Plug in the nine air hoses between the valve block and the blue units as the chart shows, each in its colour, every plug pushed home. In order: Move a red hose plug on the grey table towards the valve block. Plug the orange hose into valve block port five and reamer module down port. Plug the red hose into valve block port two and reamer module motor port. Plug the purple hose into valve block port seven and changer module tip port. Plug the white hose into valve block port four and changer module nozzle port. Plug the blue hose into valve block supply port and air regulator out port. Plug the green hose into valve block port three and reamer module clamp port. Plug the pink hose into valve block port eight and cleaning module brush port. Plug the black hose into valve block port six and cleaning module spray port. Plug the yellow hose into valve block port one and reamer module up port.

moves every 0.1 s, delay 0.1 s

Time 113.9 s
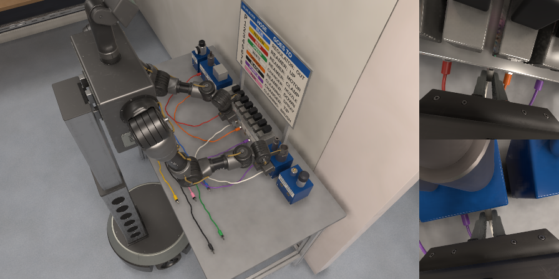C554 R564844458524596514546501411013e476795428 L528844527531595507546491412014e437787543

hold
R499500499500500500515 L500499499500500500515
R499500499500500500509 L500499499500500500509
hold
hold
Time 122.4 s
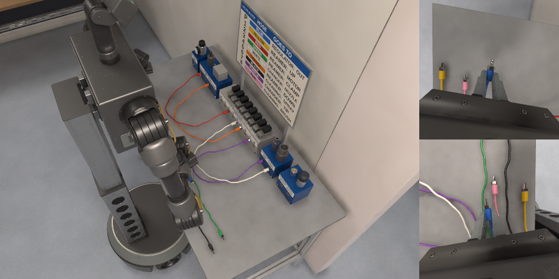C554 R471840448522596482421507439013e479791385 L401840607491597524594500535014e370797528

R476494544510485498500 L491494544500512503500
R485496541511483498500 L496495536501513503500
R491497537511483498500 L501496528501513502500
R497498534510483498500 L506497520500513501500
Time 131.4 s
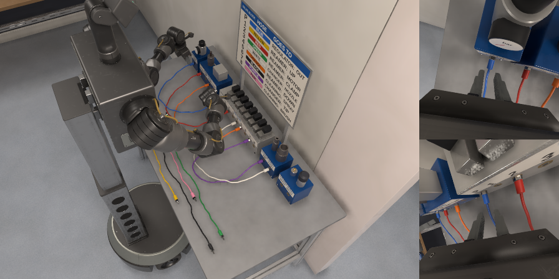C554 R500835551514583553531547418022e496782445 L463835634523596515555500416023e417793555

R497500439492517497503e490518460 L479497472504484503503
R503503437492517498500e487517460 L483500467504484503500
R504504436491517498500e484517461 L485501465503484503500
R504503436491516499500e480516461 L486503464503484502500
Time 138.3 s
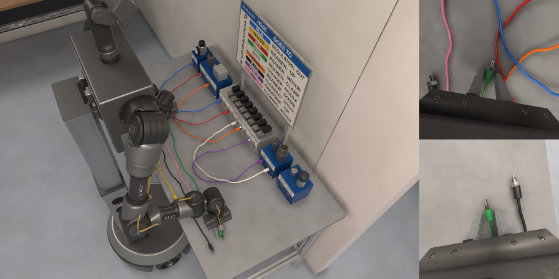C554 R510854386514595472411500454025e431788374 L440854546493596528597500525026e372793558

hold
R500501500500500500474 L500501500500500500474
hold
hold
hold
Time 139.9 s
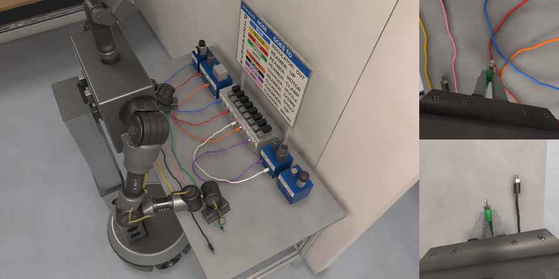C554 R508842396517597481421502439013e425791385 L441842550491596526599506513014e370794552

R501490557502494501500 L496490555500504502500
R501494558502496501500 L496493558
R500496560502496501500 L495494559501502501500
R500495560501497501500 L495495559501502501500
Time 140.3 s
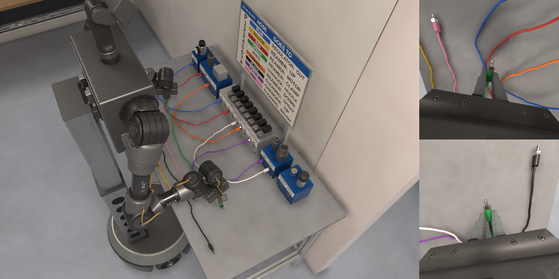C554 R509838419517597485427502432013e437794384 L439838572490596526599508508014e368794550

R500495560501497501500 L495495560501502501500
R500496560502495501500 L495495558500503501500
R500496560503492502500 L497494556501505502500
R500496558504488502500 L501495547500509503500
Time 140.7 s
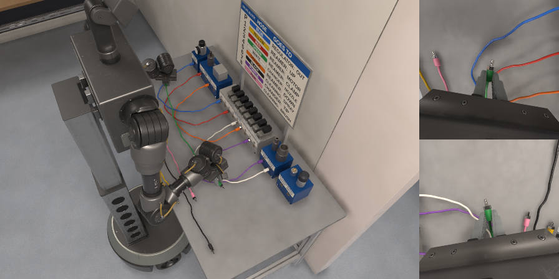C554 R508836443517598487431503427013e450797395 L437836595490596526599510504014e374795550

R500497556505484503500 L506497535500511504500
R500498551505482503500 L511498522500513504500
R500499546505481503500 L514498511501514503500
R500500540504480502500 L517499501501515502500
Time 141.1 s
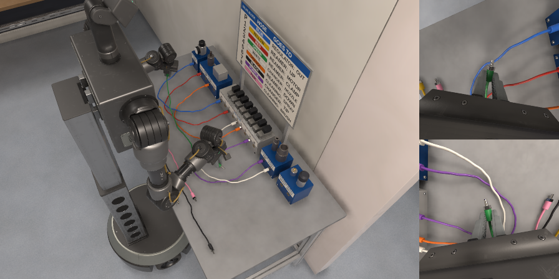C554 R508835464515599496449505414013e453799410 L440835608489596527598515488014e380795554

R500500538504480501500 L519500494500515502500
R500500537503480501500 L521500488500516502500
R500501536503480500500 L523501484500516501500
R501501536503480499500 L526502481500517499500
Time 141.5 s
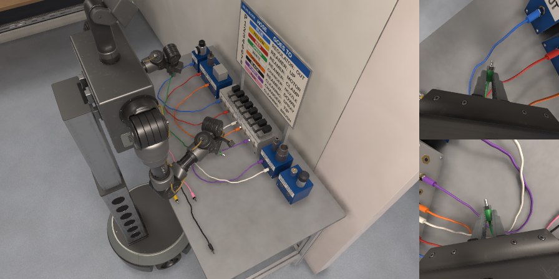C554 R508835480513599505475508404013e455799420 L447835605492595530593518467014e383795555

R501502537503480498500 L528502478499518498500
R500501539503480497500 L529501475499519497500
R500502541503481496500 L531501474498519497500
R500502542504482496500 L532502473498519496500
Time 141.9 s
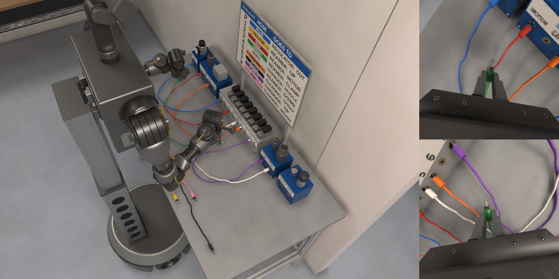C554 R508836493514598511499511401013e458798426 L457836598501595530583516447014e386796552

R501502544504482495500 L533502473497519495500
R501502546505483494500 L534503472496519495500
R503503547505484494500 L536503473496519495500
R506505546506486495500 L538506475496517495500
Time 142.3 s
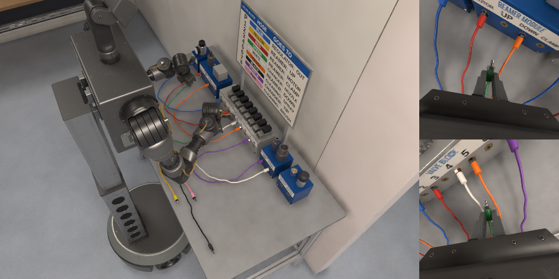C554 R509837514517596521528516405013e469795434 L473837586516596523564507424014e395798542

R510508544506488495500e532488519 L538508480496515496500
R514511536504492496500 L535511489497511497500
R518512525503495498500 L529512498498507498500
R516511515 L521511503499504499500
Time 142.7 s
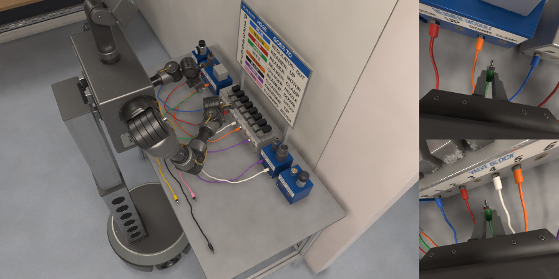C554 R513841530520594529543519412013e481790442 L487841579524596514549501413014e406798539

R512508508501499500500 L514508505499502499500
R506504503 L506504504
R503501501 L502501501
hold
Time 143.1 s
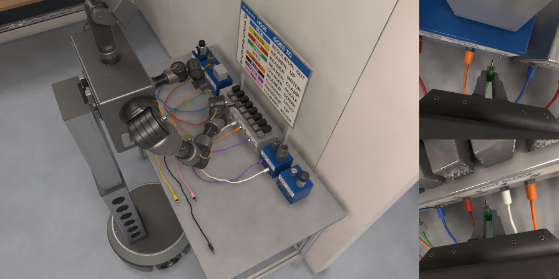C554 R517844533519593531545520413013e484789444 L493844581526596512546499411014e409797541

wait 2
R501500500 L501500501
R503500501 L503501501
R504499502 L505501502
R505499503 L506500502
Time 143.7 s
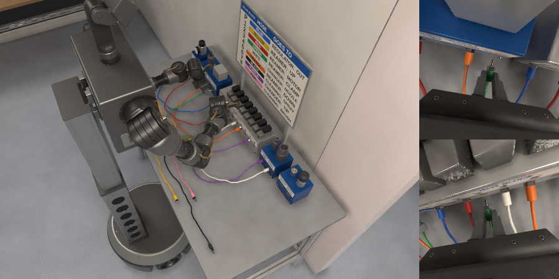C554 R518844534519593531545520413013e484788444 L493844581525596512546499411014e410797542

R505499503 L506499503
R506500503 L505500503
R506500503 L505500503
R506499503 L506499502
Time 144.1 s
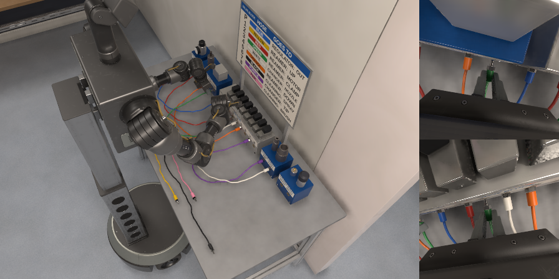C554 R520844535519593531545520413013e485787446 L495844582525596513546499411014e412797543

R506499502 L506499502
R507499503 L507500503
R508499504501500499500 L508500504
R508499504 L508500504
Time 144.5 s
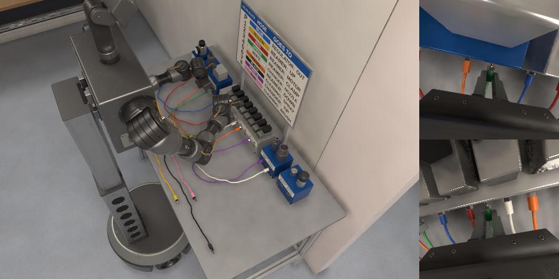C554 R522843536519593530545520413013e486786448 L497844583525596512546499411014e414796544

R509499504 L508500504
R511499505 L510500505
R512499506 L512500506
R513499507 L513500507
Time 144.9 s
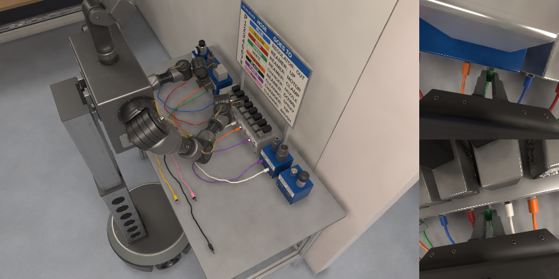C554 R523843536518593531545520413013e487785449 L498844583524596512546499411014e416795545

R512499506 L512500506
hold
hold
R507500504 L507500503
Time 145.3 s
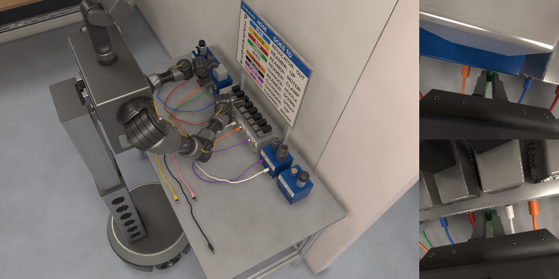C554 R523843536518594530545519413013e488785450 L498844584524596512546499411014e417795546

R502500501 L502500501
R498499499 L499500499
R496499498 L497500498
R496499497 L497500498
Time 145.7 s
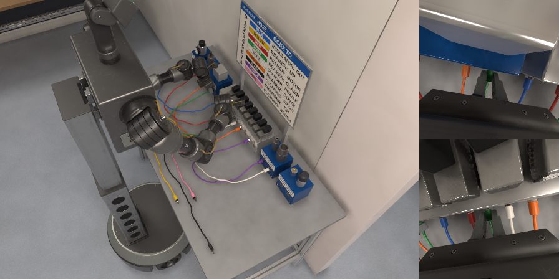C554 R523844536519593531545520413013e487786447 L498844584525596512546499411014e414796544

hold
hold
R499499499500500500500 B500500500
hold
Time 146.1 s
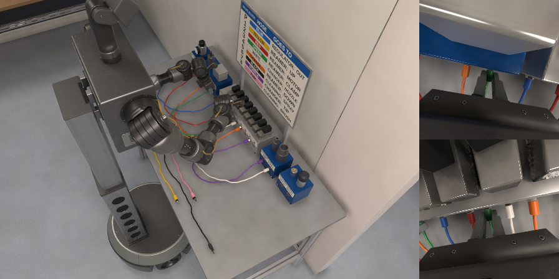C554 R523844536520593532545520413013e487786447 L498844584526596513546499411014e414796544

hold
hold
R499499499500500500514 L497499498500500501514
R499499499500500500509 L497499498500500501509
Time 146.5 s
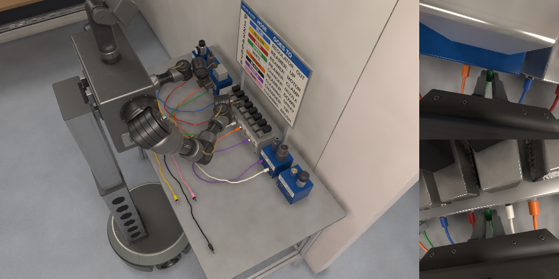C554 R523844536519593532545520413013e487786447 L498844584526596513546499411014e414796545

hold
L499499498
hold
hold
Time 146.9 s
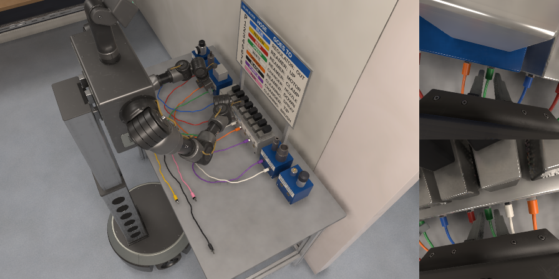C554 R523843536520593532545520413022e487786447 L498844583525596513546500411023e414796544

R500499500
R497493497 L497493499
R493486493500501500500 L493485497
R485481488499505501500 L485478493500496500500
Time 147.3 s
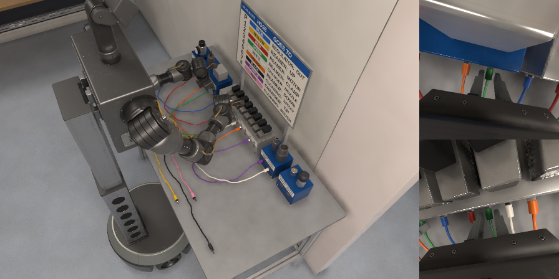C554 R522842536519593532545520413022e485787446 L497842583525596513546500411023e413796543

R477478483499509502500 L476476489499491501500
R471484474498513502500 L463482488499486502500
R467492463498517503500 L452491491498482502500
R470499454498519503500 L446499496498480502500
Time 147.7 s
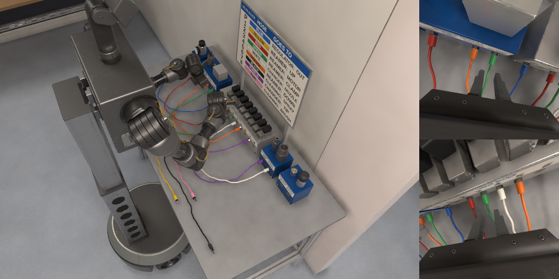C554 R515835529521594528535520408022e478791442 L489835579523596514556499417023e408798539

R475502450498519503503 L446502501498480502503
R479504448498520502500 L447503504499480502500
R480505449498520502500 L450503505499480501500
R481504449498520502500 L451504505499480500500
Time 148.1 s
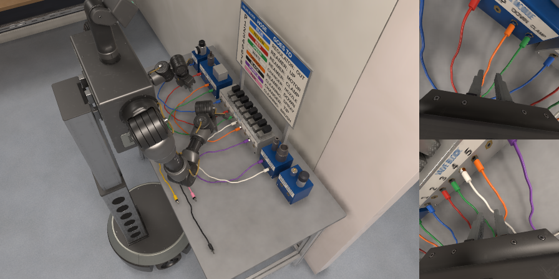C554 R503835507524595519505519402025e470797421 L464835579515597518579499438026e387799534

R481504450499520502500 L451504505499480500500
R482503451499520501500e499499459 L452503505500480500500
R482503452498520501500 L453503505500480500500
R483503454497519501500 L456503504501480500500
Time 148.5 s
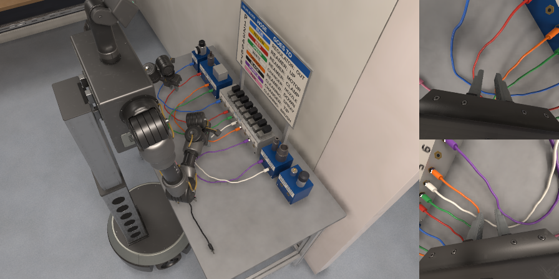C554 R496836487527596511478517404025e470797404 L445836581510597521593498463026e372797530

R483504455497520501500 L456503505501480499500
R483504456498519500500 L457503505502480499500
R483503457498519500500 L458503504502480499500e468489492
R484503456497519500500 L459502504502480500500e468487496
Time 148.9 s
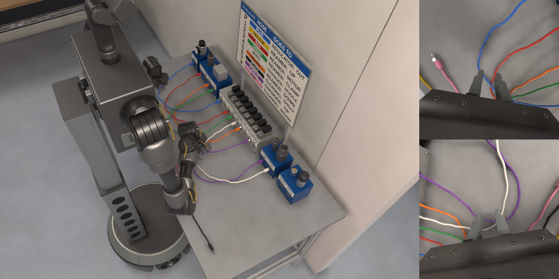C554 R490837471528596502455515412025e471795393 L429837582506597524599497487026e361794527

R484503458497520501500 L460502504502480500500e469486497
R484503458497520501500 L460503504503480500500e468484501
R484503459496519501500 L461504504503481500500e469484502
R485504462496518501500 L464505504503482500500
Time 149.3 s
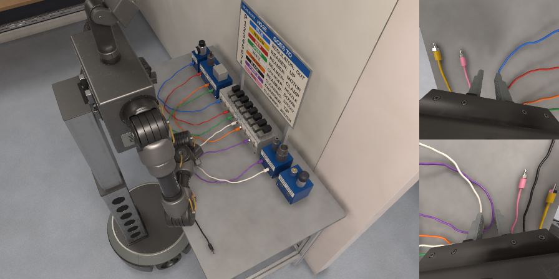C554 R483838454526596491432512427025e471792381 L412838584499596528599497516026e349789525

R487505466497517501500 L467506503502483500500
R489506471497514500500 L473506503502485500500
R491506475498512500500 L477506502502487501500
R493505481499509500500 L482505502502491501500
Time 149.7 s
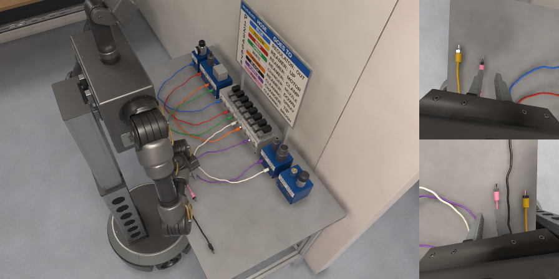C554 R477840438522596480416508446025e468788370 L398841585491595530591496541026e337782527

R494504485499506501500 L484505502501494501500
R496502491 L490503501500497500500
hold
hold
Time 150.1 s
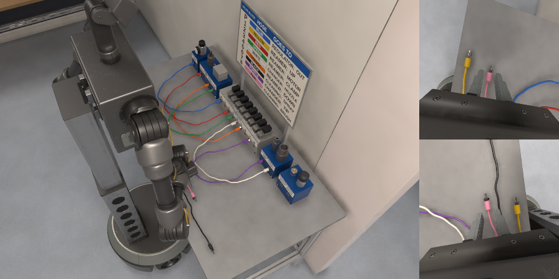C554 R475842433519596478412507452025e466786367 L392842586488594531588496547026e335781526

hold
hold
hold
R502506498499501501500 L502506499
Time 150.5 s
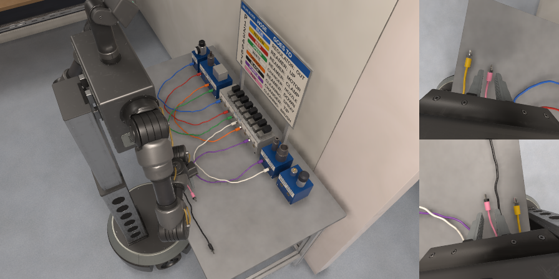C554 R475842433519596478412507452025e466786367 L393842586488594531588496547026e335780526

R504512496499502502500 L505512498499500501500
R506518496498503503500 L507518498499501502500
R507520496498503504500 L507521498498501503500
R506520497 L505520499
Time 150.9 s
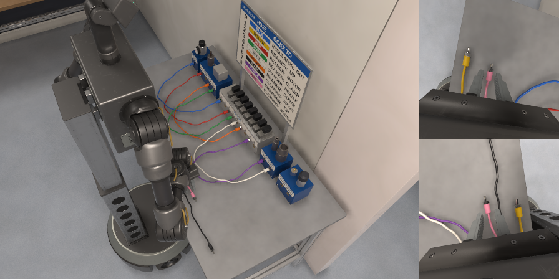C554 R477847432515596475411503455025e463787368 L394848585486594530588498547026e335780534

R503517497499501502500 L504517498499501501500
R502513498 L502512498
R502510499 L502508499
R501505500 L501505499
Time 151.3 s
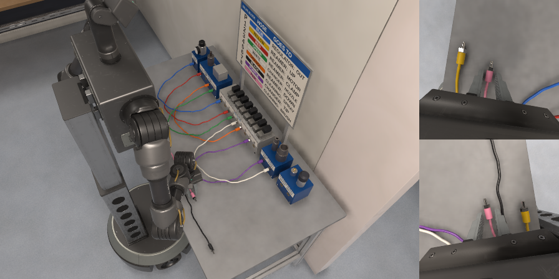C554 R478854431512596474410500456025e461788369 L396854585485594529589500546026e336781538

hold
hold
R500501500500500500474 L500501500500500500475
hold
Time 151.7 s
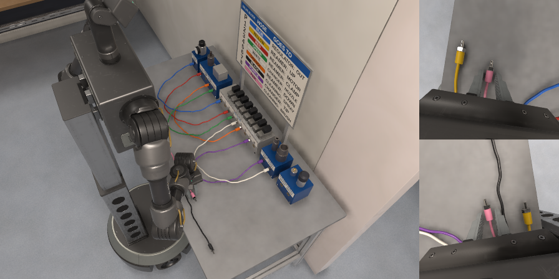C554 R479854431513596474410500456025e461788369 L396854585485594529589500546026e336781538

hold
L501501500
hold
hold
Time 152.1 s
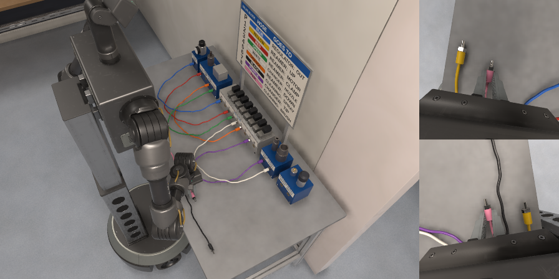C554 R478854431513596474410500456013e461788369 L395854585485594529589500546014e336781538

R501492499 L502492499500501499500
R503482497500498501500 L504483496499502498500
R509472491499497502500 L510473489499503496500
R516469483498495503500 L518468480499505495500
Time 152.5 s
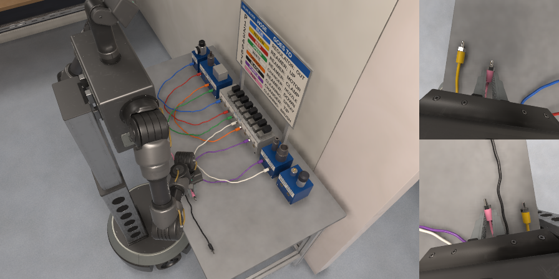C554 R479850430512596474411499455013e459787367 L397850584487595528590499544014e336781533

R528473474498495503500 L530472472499506495500e494492529
R537481468498495503500 L540481466499506495500e504497545
R544488464497495502500 L546489463499506496500e518505546
R546493463497495501500 L548494460498505496500e531514530
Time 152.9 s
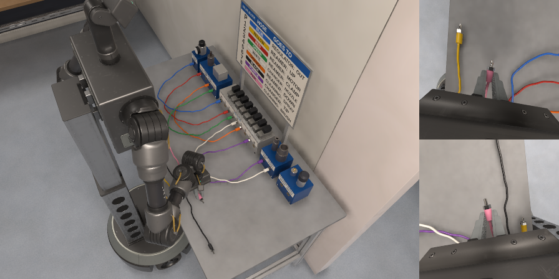C554 R491840419509596473414494449013e455785363 L410840572496596529593492537014e337779550

R547496462498496501500 L548496459497504496500e539520516
R546497460498496502500 L548496458498504496500e543524506
R546496460498496501500 L547496458498505496500e546525498
R546496462498495501500 L547497460498505497500
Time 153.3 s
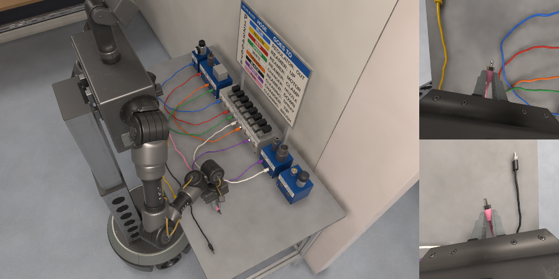C554 R510838404508595471418490444013e452786365 L429838556503596527594488531014e353788555

R547496462498496501500 L548497460498505497500
R547496462498496501500 L548497461498504497500
R547496462497495501500 L548496460498505496500
R547496462497494502500 L548496459498506496500
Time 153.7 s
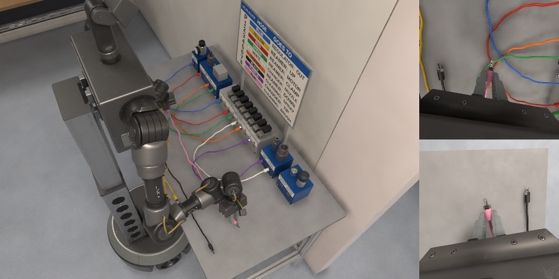C554 R526836390508595470421488440013e455789370 L446837542508596525595485526014e369794552

R545496465497492502500 L549496460498509494500
R542496472496489503500 L548497462497512492500
R536497483495486503500 L546498465496516490500
R530498494495483503500 L542498468495518490500
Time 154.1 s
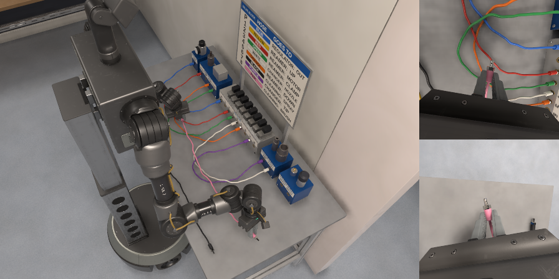C554 R546835375508594466430481431013e468791377 L468835524521596520596477512014e392798548

R523499503497482502500 L538499472495519491500
R518499509498482501500 L535500474495519492500
R514500514499482500500 L534501476496519492500
R512501519499481500500 L533501477497520492500
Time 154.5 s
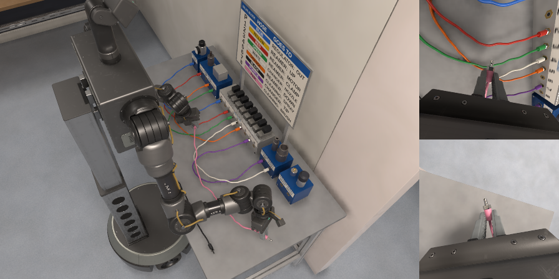C554 R555835377514593465450476417013e472791379 L483835513535593507593465489014e401798547

R510501523501480499500 L533501478498520493500e526495504
R508501526503480499500 L532501479499520493500e528494504
R507502528504480499500 L532501480499519494500e530493505
R507502528505480499500 L532502479500519494500e530492504
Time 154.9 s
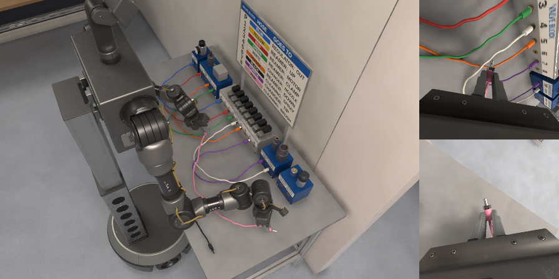C554 R559835386524593472475478406013e470794387 L497835504545589495583456465014e413795550

R507501528506480499500 L532502479501518495500e532490503
R507502528507480499500 L532502480501517495500e533489503
R508502528507481500500 L532501480501516495500
R508502528508481501500 L533502479502515495500
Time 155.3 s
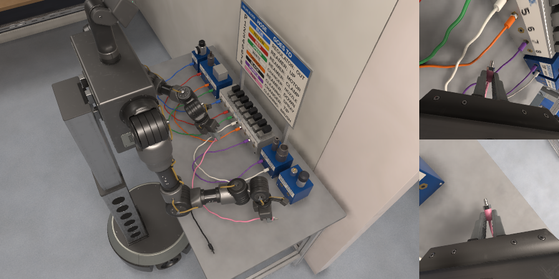C554 R561836398530595489503487401013e469798405 L511836495549586484569451446014e426791550

R508502529508482502500 L534503480502515495500
R509504531508482502500 L536503480502515494500
R512505531507483502500 L538505482502514494500e535482492
R515507531507484503500 L539507485501512495500e535481489
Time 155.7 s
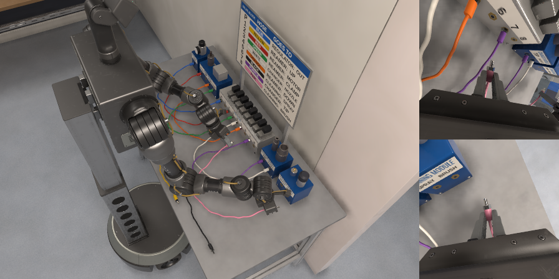C554 R565837408529596505525497403013e473797420 L523837488550583478554449433014e437787548

R518510527506487503500 L537510492501509496500e530482488
R519513522504491502500 L531512499500507497500
R517512513502495501500 L523511504500504498500
R513508508501497500500 L515509506500502499500
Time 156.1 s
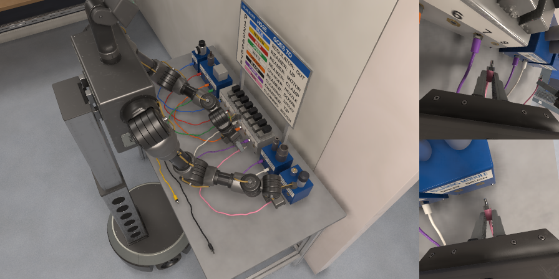C554 R572842420523596518544507410013e485793427 L539842484552581471540447425014e451778543

R507504504 L507505505
hold
hold
hold
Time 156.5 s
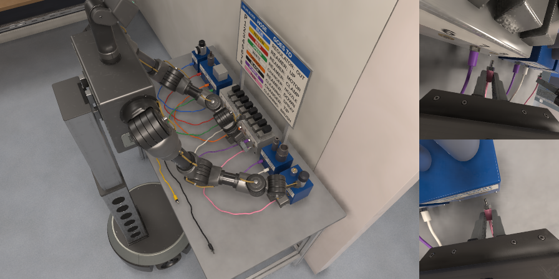C554 R575844421523595519545507411013e486792426 L542844486552580471539447425014e452777542

hold
R501499500 L501500501
R503499502 L503500502
R504499503 L504500502
R505499503 L505500502
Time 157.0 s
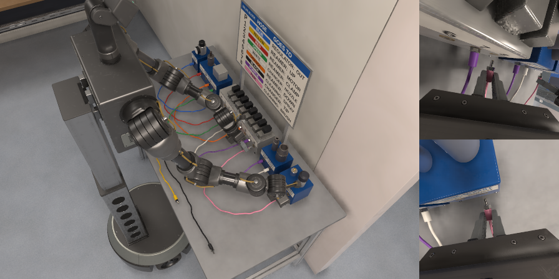C554 R576843422523595519545507411013e487792426 L542844486552580471539447425014e453777541

R505500502501500500500 L505499503
R505500503 L505499503
R505500503 L505500503
R506499503 L505500503
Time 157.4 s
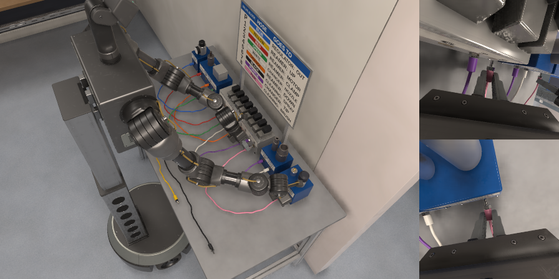C554 R578844423523595520545508411013e489791426 L545844487552580471539447425014e454776541

R506499503 L505500503
R507499503 L506500503
R508499504 L508500504
R509499504 L510500505
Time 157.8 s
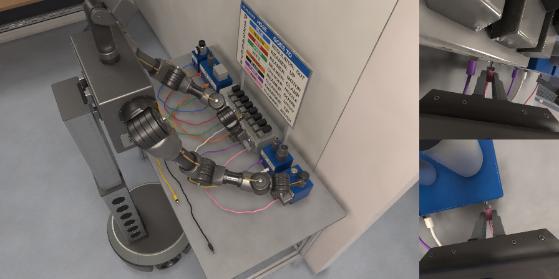C554 R579844424522595520545508411013e491790425 L546844488551581471539447425014e456774540

R509499505 L509500504
R510499505 L509500504
R512499506 L511500505
R512499506 L512500506
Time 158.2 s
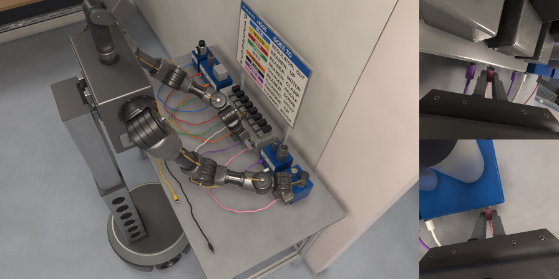C554 R581844424522596520545508411013e493789425 L547843489551581471539448424014e457773539

R512499506 L512500506
R513499506 L511500505
hold
R513499507
